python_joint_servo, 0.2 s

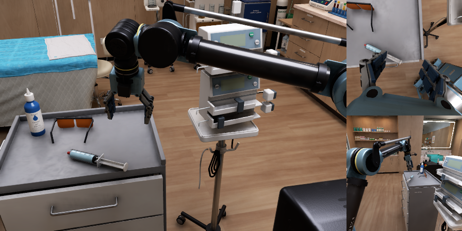R joints -107 33 82 -13 84 82, 63 818 1050, 17 17 -97, 45 -89 -8, 97. Camera -547 261 1517, 72 48 -50, 55 -83 0
arm.servo_j([-1.874, 0.582, 1.438, -0.231, 1.463, 1.432])
arm.gripper.move(0.097)

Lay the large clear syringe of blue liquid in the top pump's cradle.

arm.servo_j([-1.880, 0.748, 1.376, -0.129, 1.478, 1.533])
arm.gripper.move(0.107)
